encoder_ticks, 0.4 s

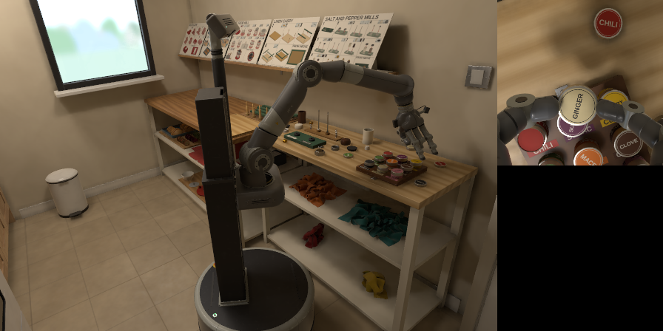R joints -20 32 -21 78 -8 66 65, 751 58 89, 28 -3 -96, 11 -99 6, 37, tips 0 -34 158, 30 101 174, 0 27 160, -30 107 170. Torso joints 565. Base. Camera 3 -1243 675, 2 91 -42, 100 -5 -8
1819,2417,1808,2931,1957,2796,2783,37,0,-34,158,30,101,174,0,27,160,-30,107,170,565,0,0,2048

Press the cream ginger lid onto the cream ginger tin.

1760,2266,1751,3162,1927,2712,2906,23,0,-28,155,30,95,176,0,17,156,-30,96,176,565,0,0,2048
